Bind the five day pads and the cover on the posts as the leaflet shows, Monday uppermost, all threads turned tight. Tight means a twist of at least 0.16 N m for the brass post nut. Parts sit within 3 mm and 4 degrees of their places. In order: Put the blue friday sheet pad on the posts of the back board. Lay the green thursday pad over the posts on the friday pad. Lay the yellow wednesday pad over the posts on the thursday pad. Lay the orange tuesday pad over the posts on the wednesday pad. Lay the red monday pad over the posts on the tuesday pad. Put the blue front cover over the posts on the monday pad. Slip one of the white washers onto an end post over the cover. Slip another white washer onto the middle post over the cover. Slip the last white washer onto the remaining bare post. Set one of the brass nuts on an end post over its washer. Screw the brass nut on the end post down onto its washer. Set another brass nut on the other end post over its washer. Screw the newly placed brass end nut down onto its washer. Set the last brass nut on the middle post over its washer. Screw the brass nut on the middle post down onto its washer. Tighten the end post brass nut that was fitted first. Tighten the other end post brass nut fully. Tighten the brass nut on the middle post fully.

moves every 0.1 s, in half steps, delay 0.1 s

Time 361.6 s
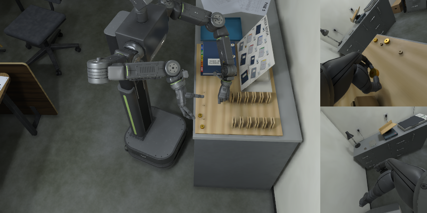C555 R517777436583553481456541420081t513490603i518589604m503590605r489590602l476588586e418732454 L560890525502600505532495594012t515478591i514445592m505462552r491465547l482465543e554807606

L508456630518486493500
L514464632515482494500
L520470632511480496500
L527474632508476496500
L534478633505474496500
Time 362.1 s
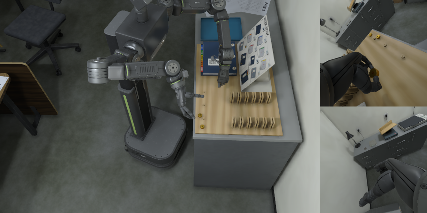C555 R517777436583553481456541420081t513490603i518589604m503590605r489590602l476588586e418732454 L562881551505599516521483596012t515478591i514445592m505462552r491465547l482465543e556794627

L540482632502470494500
L548488628499466494500e453474600
L555492621494462495500e454482583
L564498607490458497500
L568502588487456497500
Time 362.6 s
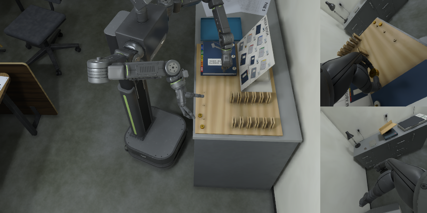C555 R517777436583553481456541420081t513490603i518589604m503590605r489590602l476588586e419732454 L571877577504598518499482598012t515478591i514445592m505462552r491465547l482465543e547789649

L571508565484456498500
L571512539481458498500
L568516517479460501500
L556522500482468501500
L538534494487478500500
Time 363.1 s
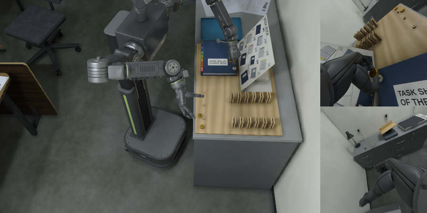C555 R517777436583553481456541420081t513490603i518589604m503590605r489590602l476588586e419731454 L585879590501600506469494595012t515478591i514445592m505462552r491465547l482465543e542790655

L521534493493488499500
L508524496t499494497r500499500
hold
hold
hold
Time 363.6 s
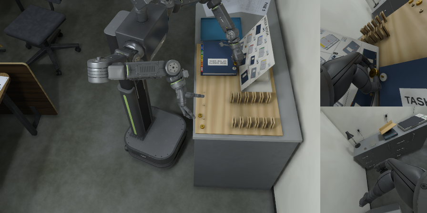C555 R517777436583553481456541420081t513490603i518589604m503590605r489590602l476588586e419731454 L590885588500600501460499592012t514478591i514445592m505462552r491464547l482465543e543794652

hold
hold
L498498499
L497498498
hold
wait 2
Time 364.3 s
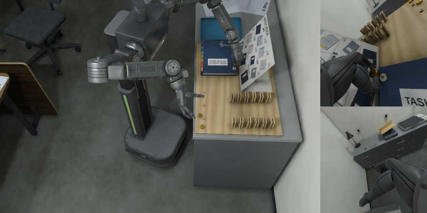C555 R517777436583553481456541420081t513490603i518589604m503590605r489590602l476588586e419731454 L590885588500600501460499592012t514478591i514445592m505462552r491464547l482465543e544794652

L497508500498500499500
L497520500497500498500
L496530502
L494532501497500498500
L496526499
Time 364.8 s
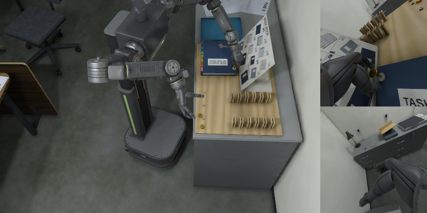C555 R517777436583553481456541420081t513490603i518589604m503590605r489590602l476588586e419731454 L590889588501600499460501592012t514478591i514445592m505462552r491464547l482465543e543796651

L497522500
L499520502
L497520500500502500500
L497512500500514500500
L497506500500528500500
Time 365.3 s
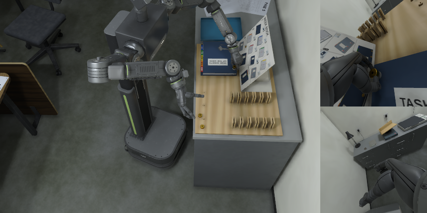C555 R517777436583553481456541420081t513490603i518589604m503590605r489590602l476588586e419731454 L590894588501600499461502592012t514478591i514445592m505462552r491464547l482465543e543801650

L497500500500538500500
L498500499500544500500
L498500499500544500500
L498500499498544499500
L498500499498544499500
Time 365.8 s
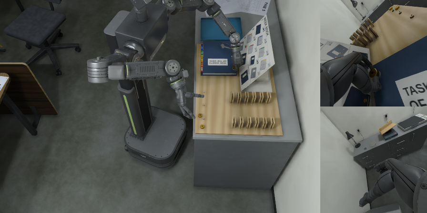C555 R517777436583553481456541420081t513490603i518589604m503590605r489590602l476588586e419731454 L590894588501600499487502599012t514478591i514445592m505462552r491464547l482465543e542805648

L498500499500546500500
L498500499500546500500
L498500499500546500500
L498498499500544500500
L498498499500544500500
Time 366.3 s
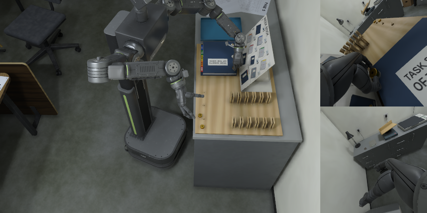C555 R517777436583553481456541420081t513490603i518589604m503590605r489590602l476588586e419731454 L590894588500600498519502598012t514478590i514445592m505462552r491464547l482465543e544809643

L498498499500544500500
L498498499500542500500
L497498500500532500500
hold
hold
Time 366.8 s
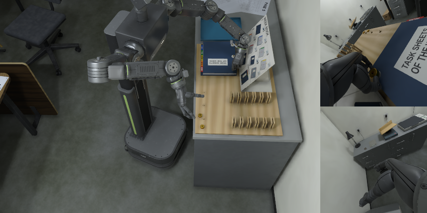C555 R517777436583553481456541420081t513490603i518589604m503590605r489590602l476588586e419731454 L590894588499600497545503589012t514478591i514445592m505462552r491464547l482465543e547811635

hold
hold
L500500500502484501500t500496498i501507497
L500500500502462501500t500498499i500502499
L499500502501424498500t500501500i500499500
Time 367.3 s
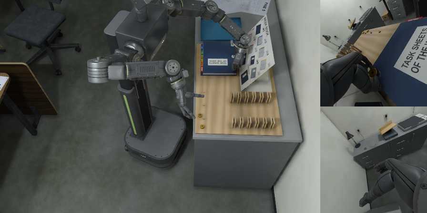C555 R517777436583553481456541420081t513490603i518589604m503590605r489590602l476588586e419731454 L590894588499600498543502590012t514478591i514445592m505462552r491464547l482465543e547811634

L499500502501394498500t500502500
L498498503498386499500t500503500i500498500
L498498503498394499500t500503500i500498500
L498498503498406499500
L497496500496430499500t500499500e517448508
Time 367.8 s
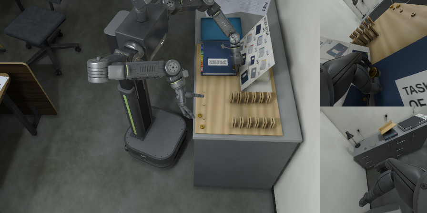C555 R517777436583553481456541420081t513490603i518589604m503590605r489590602l476588586e419731454 L590895589501600500475500597016t514481591i514442592m505462552r491464547l482465543e542806648

L497494498t500499500
Li499499500m500500501r500500501l500500501
Li500499499m500501504r500500503l500501503
L497498500500498500500m500500505r500501503
L497498500i500500499m500500505r500502505l501502504
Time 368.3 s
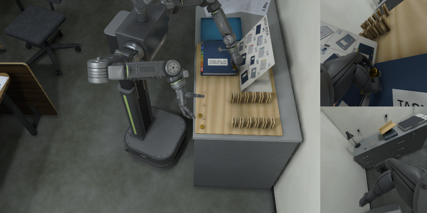C555 R517777436583553481456541420081t513490603i518589604m503590605r489590602l476588586e419732454 L590894588501600498453502588016t514480591i514441592m505462555r492465549l482466544e544799649

Lm500500505r500501504l500500503
Lm500501504r500500503
Lt501496500i501504500m500501504r500500503l500500503
L499500502500502500500t501495500i501505500l501501502
L500500500500506500500
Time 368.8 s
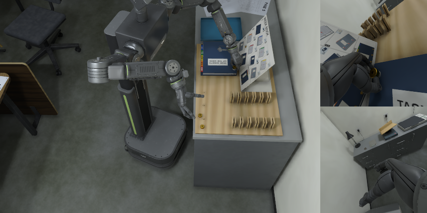C555 R517777436583553481456541420081t513490603i518589604m503590605r489590602l476588586e419732454 L590894588501600498453502588013t514479591i514443591m505463562r492466554l482466549e544798649

L500500500500510500500t500500499i500501500
L498500499500524500500t500497498i501504498m500500499r500500499l500500499
L498500499502556501500t500492497i501508497m500500497r500500497l500500498
L498500499500588500500t500490497i501509496
L498498499498612499500t500490497i501510496m500500497l501500498
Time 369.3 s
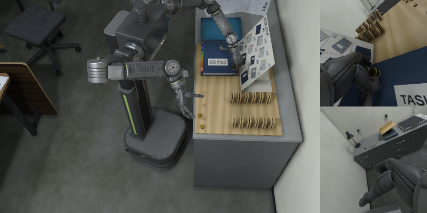C555 R517777436583553481456541420081t513490603i518589604m503590605r489590602l476588586e419732454 L590894588500600500471501596011t515478590i515445591m505463560r492466553l482467548e543803649

L498498499497624500500t500490496m500500497r500500498l501499498
L497498498497628500500r500500498
L497498498499624502500m500500497r500500498l500500498
L497498498499590502500
Lm500500498r500500498l500500498
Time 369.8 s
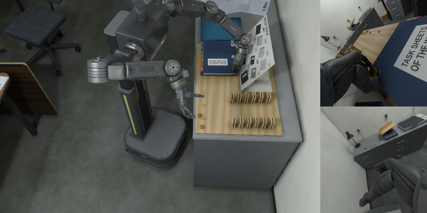C555 R517777436583553481456541420081t513490603i518589604m503590605r489590602l476588586e419732454 L590894588499600498554502584011t515477590i514445591m505463556r492466551l482466546e547811634

Lm500500498r500500498
hold
L497498500501502498500
Lm500499499r500499499l500499499
Lt499492497i502509496m500499499
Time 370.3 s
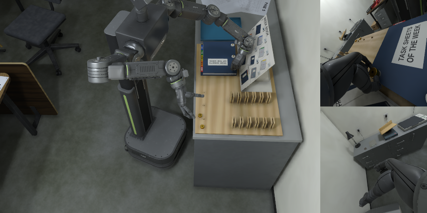C555 R517777436583553481456541420081t513490603i518589604m503590605r489590602l476588586e418732454 L590894588499600498565503576011t515477590i514445591m505463554r492466549l482466544e549813626

Lt499491497i502510496m500499499
L497498500500492500500t500495498i501505498
L497498500500476500500t501500500i499500500m500501501r500501500l500501501
L497498500500448500500t500501500i499499500m500501501
L497498500500418500500t500502500i500498500
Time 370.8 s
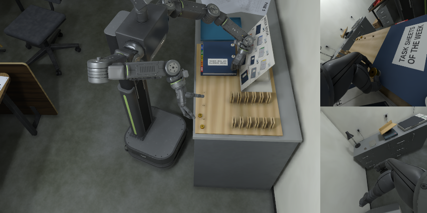C555 R517777436583553481456541420081t513490603i518589604m503590605r489590602l476588586e419732454 L590894588499600498559502581012t516478591i514444592m505463553r492466548l482466544e549812628

L499500502500396500500t499502500
L499498502500384500500
L499496502498384499500
L499496502498394499500
L497498500498404499500i499499500r500500501
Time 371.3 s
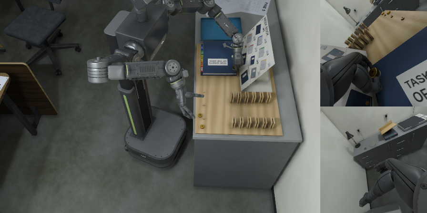C555 R517777436583553481456541420081t513490603i518589604m503590605r489590602l476588586e419732454 L590895588500600500489500599015t515480591i514442592m505463554r492466548l482466544e543808646

L497496500497430498500m500500504r500500503l501500503
L497496498496460499500i500499500m500500505
Lm500500505r500499504l500500502
L497498500m500500504l500500501
Lr500500503l500500501
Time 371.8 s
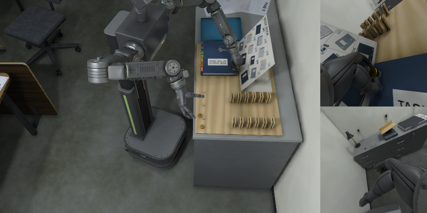C555 R517777436583553481456541420081t513490603i518589604m503590605r489590602l476588586e419732454 L590894588501600499453502588015t515480591i514441592m505463559r492466552l482467547e543800650

Ll500500501
Lt500496500i500504500m500500502r500500502l500501503
L497498500500502500500t500495500i500505500
L497498500500506500500t500498500i501505500
L497498500500510500500t499500499i500501499
L497498500500522500500t500496498i501504498m500500499r500500499l500500499
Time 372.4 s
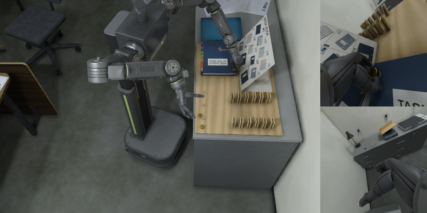C555 R517777436583553481456541420081t513490603i518589604m503590605r489590602l476588586e419732454 L590894588501600498454502589012t515479591i514444592m505463562r492466555l482468550e543801650

L497498500500552500500t500491496i501508496m500500497r500500497l501500498
L497498500500584500500t501489496i502510495
L497498500498608499500m500500497l501499498
L496498499497622500500i502511496m500500497r499500498l501500498
L496498499497628500500r499500498
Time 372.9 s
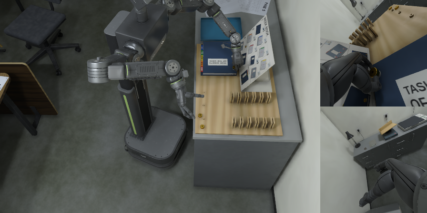C555 R517777436583553481456541420081t513490603i518589604m503590605r489590602l476588586e419732454 L590894588500600499493501600011t515477590i515445591m505463559r492466552l483467548e542808647

L496498499497626500500i502511495m500500497r500500498l500500498
L496496499500594500500
L496496499500554500500m500500498r500500498l500500498
Lm500500498r500500498l500500498
hold
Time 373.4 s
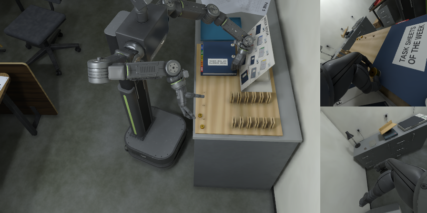C555 R517777436583553481456541420081t513490603i518589604m503590605r489590602l476588586e419732454 L590894588499600498563503578011t515477590i515445592m505463555r492466550l482467545e549813628

hold
Lt500490496m500499499r500499499l500499499
L496498502501492498500t500494498i501506497l500499500
L496498502501476498500t500499500i500501500m500500501r500500501l500500501
L496498502500452500500t500501500i500499500m500501501r500501501l500501501
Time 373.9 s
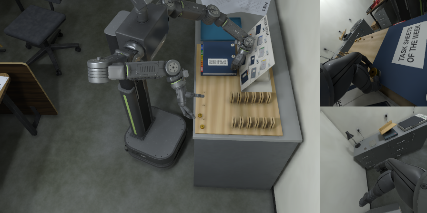C555 R517777436583553481456541420081t513490603i518589604m503590605r489590602l476588586e418732454 L590894588499600498564502577011t515477590i515445592m505462553r492465548l482466543e549813627

L498498503500422500500t500502500i500498500l500501500
L499498502500398500500t500503500i500498500
L499498502500384500500e468466594
L499496502498384499500t500501500
L499496502498392499500t500499500i500499500m500500503r500500502l501500501
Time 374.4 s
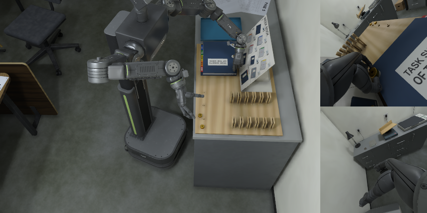C555 R517777436583553481456541420081t513490603i518589604m503590605r489590602l476588586e418732454 L590895588500600499516501599015t515481591i514442592m505463554r492466549l482467544e544810642

L499498502498404499500m500500505l500499503
L497496500496426499500m500500505r500499504l500500503
L496496499496456499500m500500504r500500503
L496496499m500500503r500500503l501501502
Li500500499
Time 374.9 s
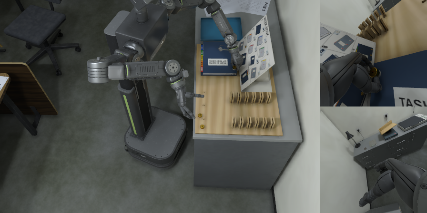C555 R517777436583553481456541420081t513490603i518589604m503590605r489590602l476588586e419732454 L590894588501600499455501589015t515480591i514441592m505464560r492466553l482467547e543801650

Lr500500502
Lm500500501l500500501
Lt500497499i500503500l500499502
L497498500500502500500t500495499i500505500
L497498500500504500500t500495500
L497498500500508500500t500499499i500501499
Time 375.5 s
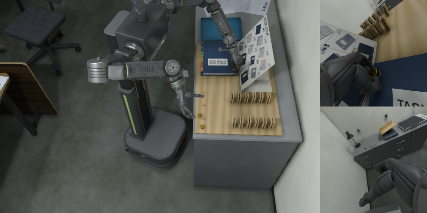C555 R517777436583553481456541420081t513490603i518589604m503590605r489590602l476588586e419732454 L590894588501600499453502588012t514478591i514444592m505464562r492466555l482467550e543800650

L498498499500518500500t500495498i501505498m500500498r499500499l500500499
L500500500501546498500t501491496i502509496m500500497r500500497l500500498
L498498499500578500500t501490496i502509496
L498498499498604499500t501489496i502510496m500500497l501500498
L497498498497620500500m500500497r500500498l501500498
